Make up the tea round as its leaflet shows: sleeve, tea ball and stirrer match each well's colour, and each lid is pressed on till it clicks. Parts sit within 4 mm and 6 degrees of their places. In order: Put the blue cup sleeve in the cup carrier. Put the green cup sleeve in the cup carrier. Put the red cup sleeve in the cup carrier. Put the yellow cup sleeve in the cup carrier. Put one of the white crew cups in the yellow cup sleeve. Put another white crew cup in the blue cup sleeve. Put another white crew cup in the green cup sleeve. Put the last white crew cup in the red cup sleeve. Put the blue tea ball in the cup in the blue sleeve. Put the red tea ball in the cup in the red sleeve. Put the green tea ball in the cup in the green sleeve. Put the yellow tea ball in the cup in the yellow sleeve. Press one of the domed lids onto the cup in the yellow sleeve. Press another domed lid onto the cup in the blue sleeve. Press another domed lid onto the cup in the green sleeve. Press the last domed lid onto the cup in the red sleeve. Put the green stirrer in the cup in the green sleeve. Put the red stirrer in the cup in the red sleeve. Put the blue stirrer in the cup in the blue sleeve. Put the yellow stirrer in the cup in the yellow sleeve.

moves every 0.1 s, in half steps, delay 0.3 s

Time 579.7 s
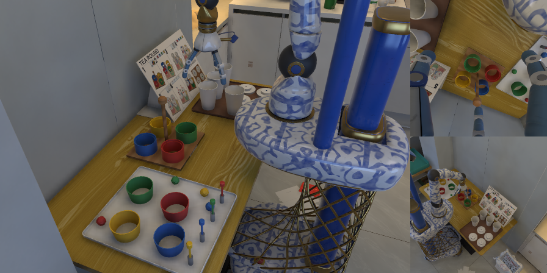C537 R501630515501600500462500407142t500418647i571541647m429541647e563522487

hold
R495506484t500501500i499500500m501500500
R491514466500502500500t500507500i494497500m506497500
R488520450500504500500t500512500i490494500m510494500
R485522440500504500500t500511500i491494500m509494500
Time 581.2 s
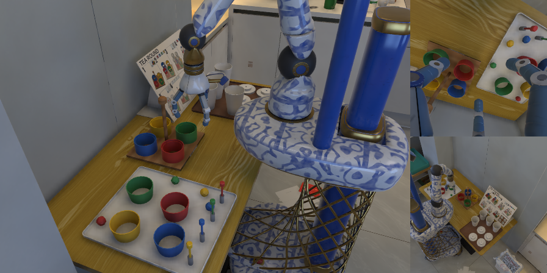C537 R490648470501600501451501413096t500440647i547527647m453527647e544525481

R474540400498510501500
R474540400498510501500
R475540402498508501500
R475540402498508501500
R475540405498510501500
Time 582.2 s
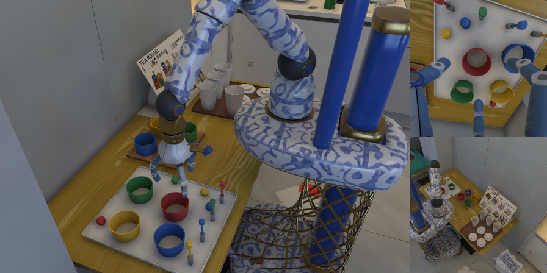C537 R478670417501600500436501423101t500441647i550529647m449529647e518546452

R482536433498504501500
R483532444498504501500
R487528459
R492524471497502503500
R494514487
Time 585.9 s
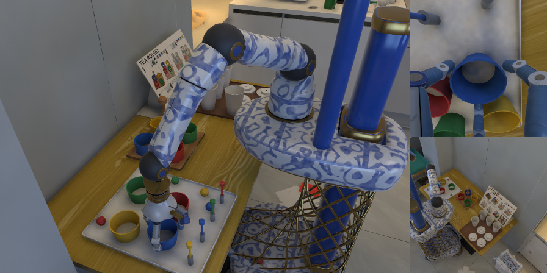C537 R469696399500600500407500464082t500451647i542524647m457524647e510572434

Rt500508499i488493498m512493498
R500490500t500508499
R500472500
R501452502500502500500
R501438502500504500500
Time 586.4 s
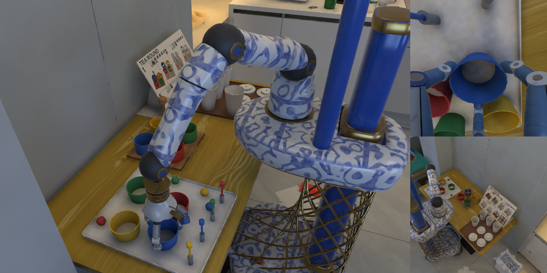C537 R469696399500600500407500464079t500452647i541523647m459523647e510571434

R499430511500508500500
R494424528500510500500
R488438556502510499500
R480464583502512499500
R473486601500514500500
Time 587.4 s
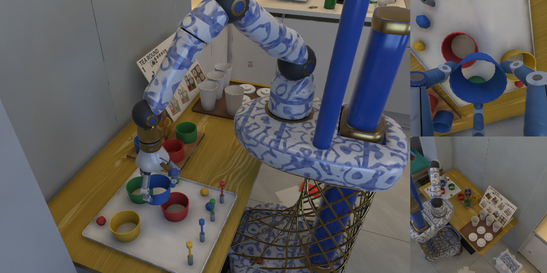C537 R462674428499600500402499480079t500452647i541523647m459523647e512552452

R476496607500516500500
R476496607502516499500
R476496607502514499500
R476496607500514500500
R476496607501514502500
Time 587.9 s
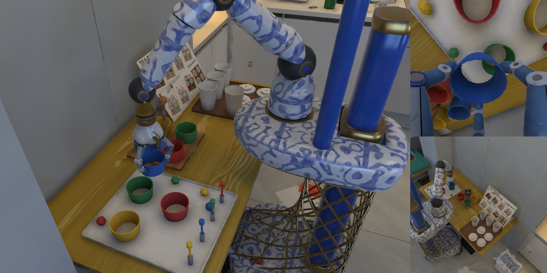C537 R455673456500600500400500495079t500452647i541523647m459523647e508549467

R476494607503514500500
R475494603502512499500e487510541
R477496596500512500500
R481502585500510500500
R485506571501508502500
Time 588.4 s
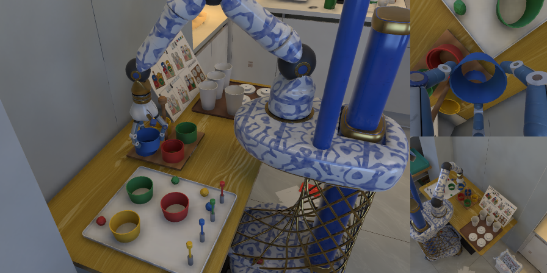C537 R448672485500600500400500507079t500452647i541523647m459523647e504551481

R487514551501506502500
R492524532501504502500
R497522515
R499510506500502500500
hold
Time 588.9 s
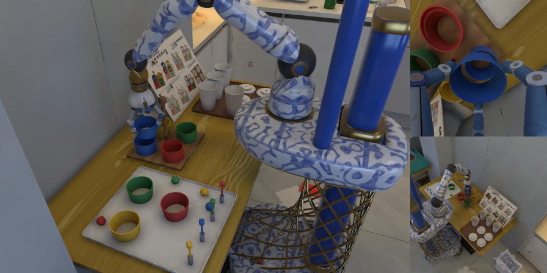C537 R444675501500600500401500514079t500452647i541523647m459523647e501555489

R500500500
hold
R496504498
R487510497
R485520497502500499500
R492528499
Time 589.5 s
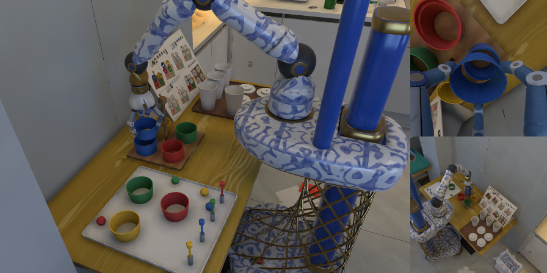C537 R443677502500600500401500515079t500452647i541523647m459523647e500557489

R497530500
R500524500
R500516500
hold
R500504500
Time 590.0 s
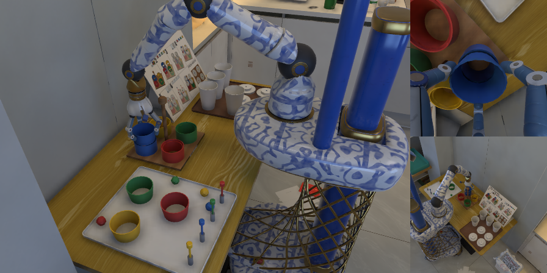C537 R441683502501600501401501515079t500452647i541523647m459523647e496562489

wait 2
Rt500504500i495497500m505497500
Rt500501500i500500501m500500501
Rt500499500i501501500m499501500
Rt500498500i501501500m499501500
Rt500498500i502501500m499501500
Rt500497500i502501500m498501500
Rt500493500i507504500m494504500
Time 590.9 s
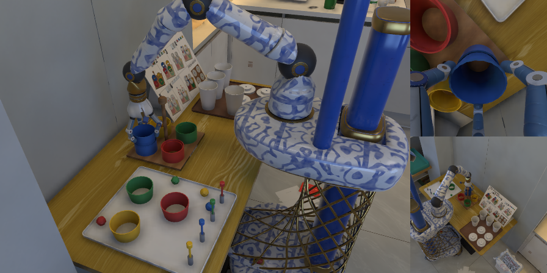C537 R441684502500600501401500515082t500451646i542524647m457524647e496563489

Ri506504500
hold
hold
R500490500m499501500
R500474500
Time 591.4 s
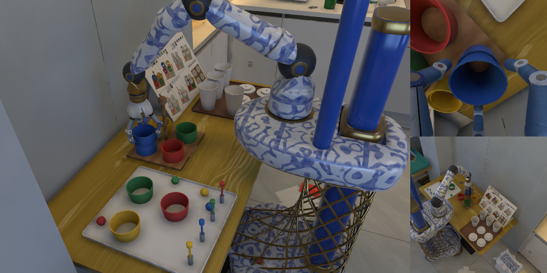C537 R441684502500600501401500515096t500443647i548528647m452527647e496563489

R502460496
R501450489500498500500
R503452469
R504466441500498500500
R506484418500498500500
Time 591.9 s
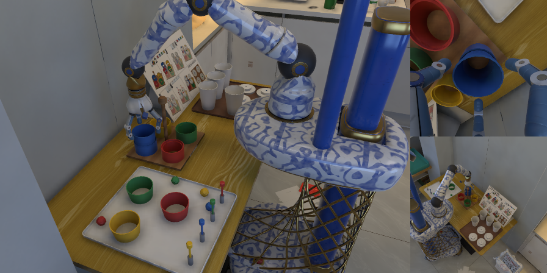C537 R441677501500600501401500515097t500443647i549528647m451528647e499558488

R509500406500496500500
R508510401499496498500
R508518401499496498500
R508522401498496501500
R509524403498494501500
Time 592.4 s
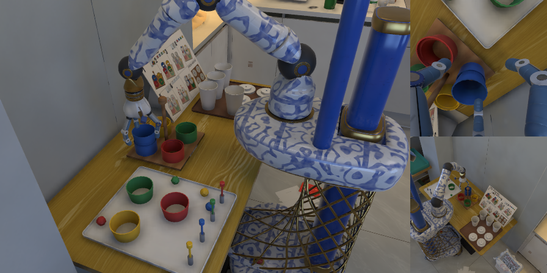C537 R443673479500600501401500512097t500443647i549528647m451528647e502554477

R508524408
R506524415498496501500
R505524427498496501500
R505524439
R505526455
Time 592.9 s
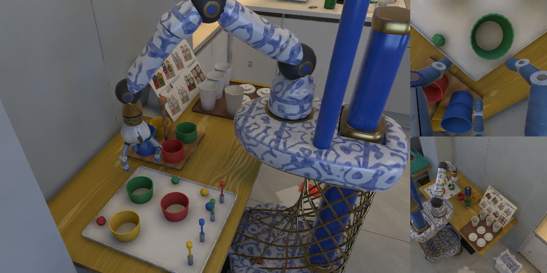C537 R445680454500600500400500508097t500443647i549528647m451528647e501558464

R502526470500498500500
R502518483
R501508494
R499500498498500501500
R500500500
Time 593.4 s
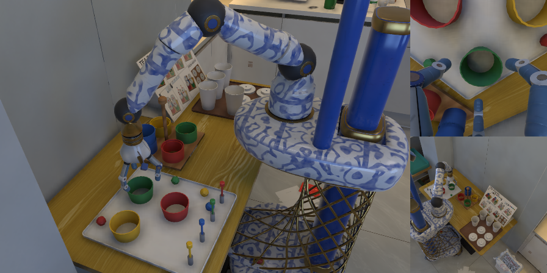C537 R446686443500600501400500506097t500443647i549528647m451528647e500564457

hold
hold
R496510501t500499500i502501500m498501500
R492524499
R493534498t500499500
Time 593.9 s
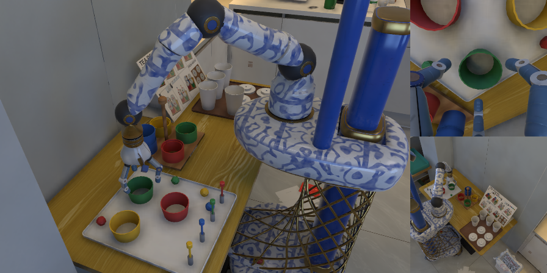C537 R446686443500600500400500506097t500443647i549528647m451528647e500564457

R500536500
R501532502
R500524500
R500514500
hold
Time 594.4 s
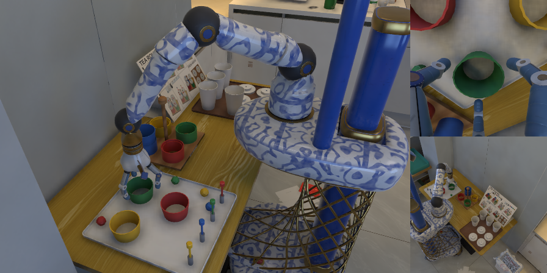C537 R445695443500600500400500506101t500442647i550529647m449529647e497570456

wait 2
Rt500506500i495498500m504498500
Rt500512500i491495500m509495500
Rt500512500i490494500m510495500
Ri490494500m510495500
Rt500499500i496498500m500500499
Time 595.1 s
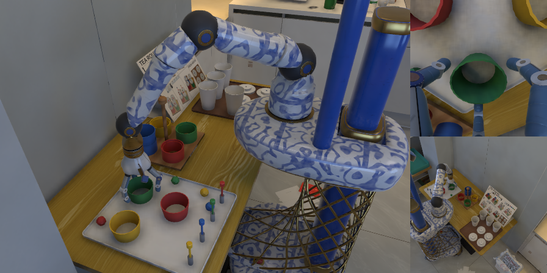C537 R445696443500600500400500506096t500445647i548528647m451528647e496571456

Rt500502500m503498500
Rt500506499i493496499m508496499
Rt500510498i489494498m513493498
R500490500t500509499
R501474502i489494498
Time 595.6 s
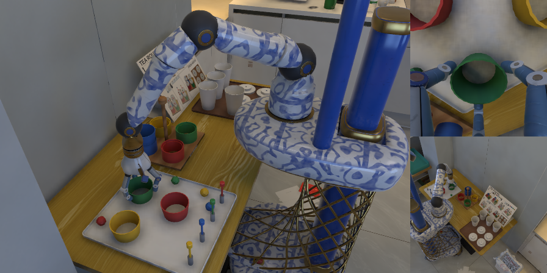C537 R445696443500600500400500506081t500452647i542524647m457525647e496571456

R512462506
R530462515
R548464528m511493499
R564468538
R576472544
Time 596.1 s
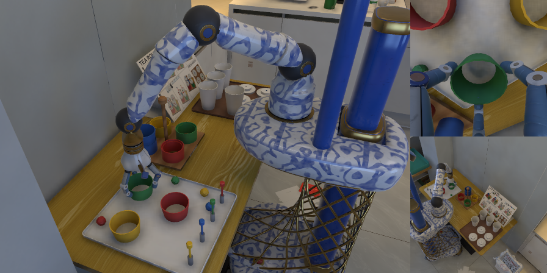C537 R447691444499600500400499506079t500454647i541523646m458524646e499565458

R585476545
R587478551
R586478556
R578478565
R567478574
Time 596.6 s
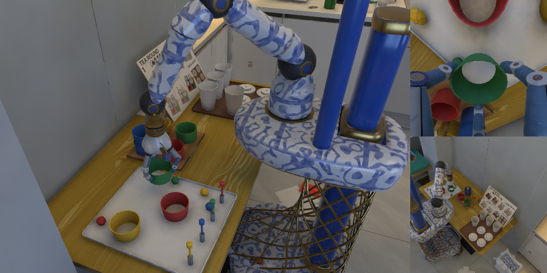C537 R466683455499600500400499506079t500453647i541523646m458524647e509549465

R555476584
R540476591
R522476598
R507478602
R495480602
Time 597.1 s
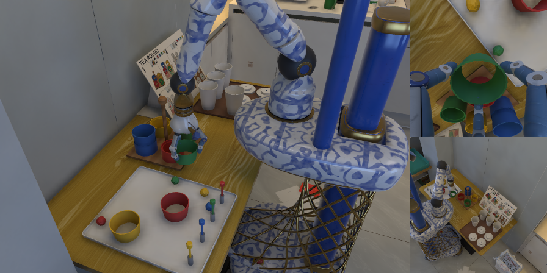C537 R484677474499600500400499506079t500453647i541523646m458524647e518538478

R486482601e506498546
R484488598
R483496591
R484506579502500499500
R486518563
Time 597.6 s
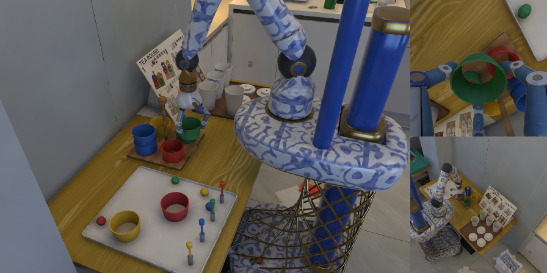C537 R484671501499600499400499506079t500453647i541523646m458524647e521537494

R490526544
R494528528
R497522515
hold
R500502500
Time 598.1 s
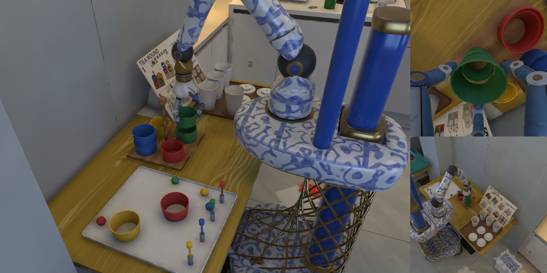C537 R480675518500600499400500506079t500453647i541523646m458524647e517542503

hold
hold
R500508500
R500518500
R498522501
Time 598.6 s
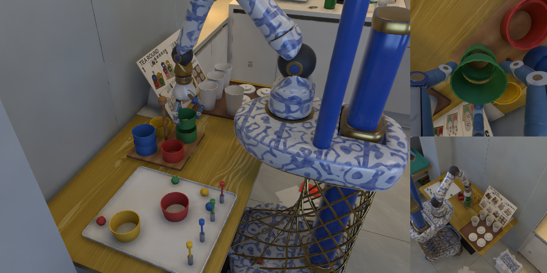C537 R480677519500600500400500506079t500453647i541523646m458524647e516543504

R500524500
R500522500
R500516500
R500508500
hold
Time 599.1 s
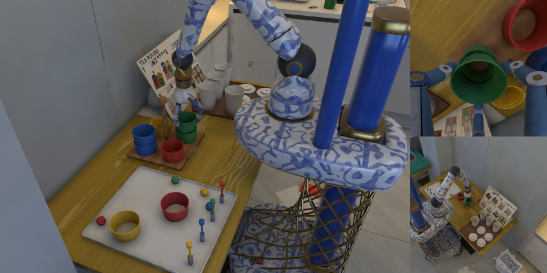C537 R480682519500600500400500506079t500453647i541523646m458524647e512547505

hold
Rt500504500i495497500m505496500
Rt500501500i500500501m501500500
Rt500499500i501501500m499501500
Rt500498500i501501500m499501500
Rt500498500i502501500m498501500
Rt500497500i502501500m498501500
Rt500492500i507504500m493504500
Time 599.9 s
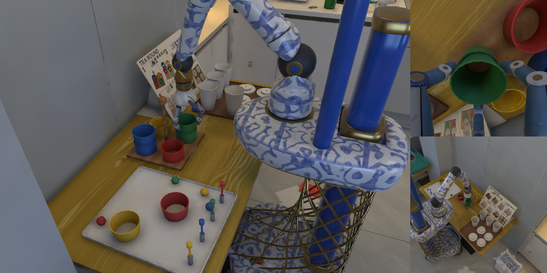C537 R480684519500600500400500506082t500452647i542524647m456525647e511547506

Rm495503500
Ri505503500m497502500
hold
R500490500
R500474500
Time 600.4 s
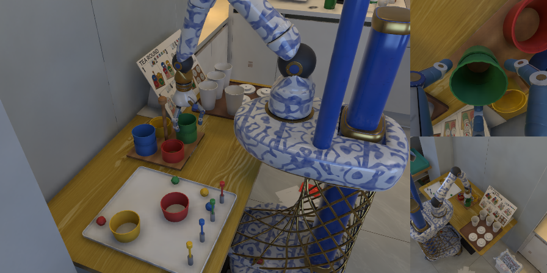C537 R480684519500600500400500506097t500444647i548528647m451528647e511547506

R504460492
R507456477
R511462453
R519476428
R524490409
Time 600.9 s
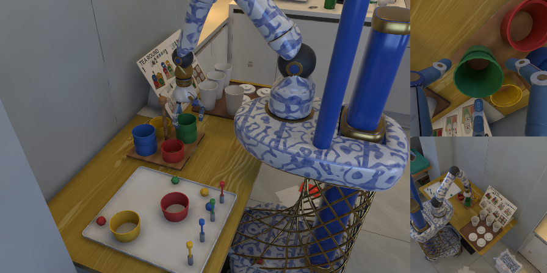C537 R480677517499600500400499506097t500443647i549528647m451528647e516542502

R525498400
R523500397
R520502397
R516504395
R509504393
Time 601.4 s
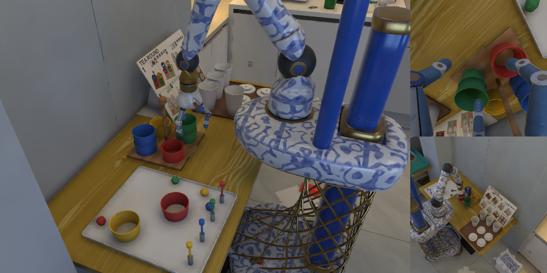C537 R487674491499600501400499506097t500443647i549528647m451528647e520537487

R500504392
R492504394
R483504396
R478504397
R471504397
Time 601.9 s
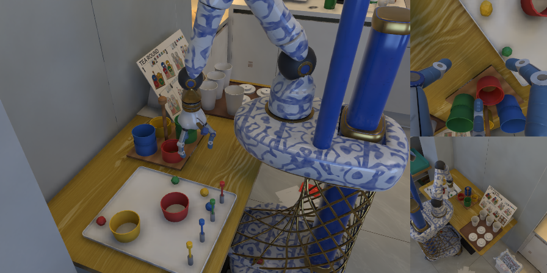C537 R488675465500600501400500506097t500443647i549528647m451528647e521538469

R465506400498500501500
R465510405
R469516414
R472524427
R478530444
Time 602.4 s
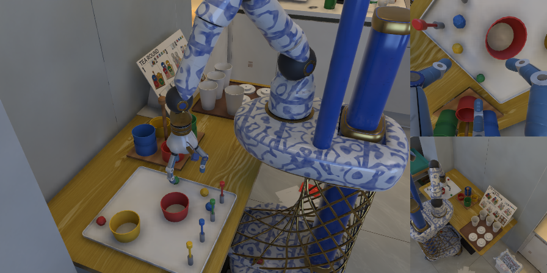C537 R480677438500600501400500506097t500443647i549528647m451528647e520544453

R484534461
R491534479
R495526491
hold
R500502500
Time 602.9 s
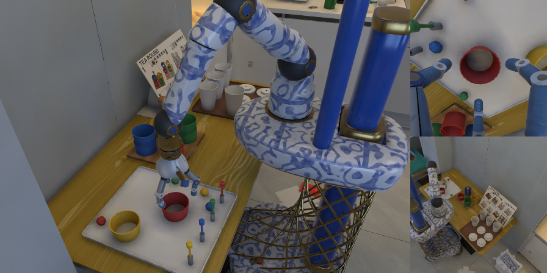C537 R475685424500600501400500506097t500443647i549528647m451528647e515554444

hold
hold
R500510503t500498500i502501500m499501500
R501524504
R500534503i501501500
R501536502
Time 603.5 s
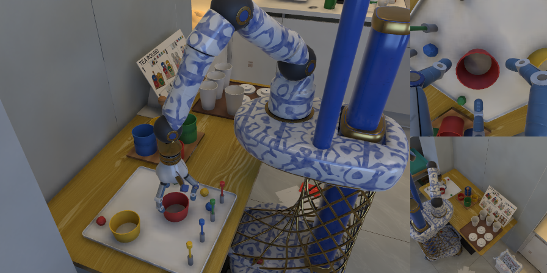C537 R475687424500600500400500506097t500443647i549528647m451528647e514556443

R500530500
R500524500
R501514502
hold
hold
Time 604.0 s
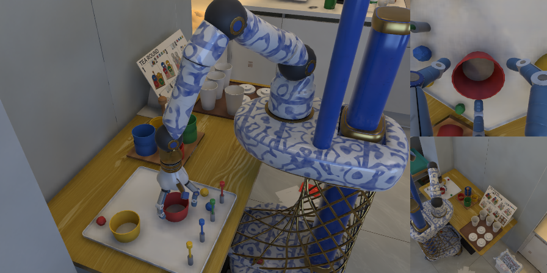C537 R475695424500600500400500506100t500442647i550529647m450529647e510561442

hold
Rt500507500i495497500m504497500
Rt500512500i490494500m509495500
Rt500512500i490494500m510494500
Ri490494500m510494500
Rt500499500i499500500m501500500
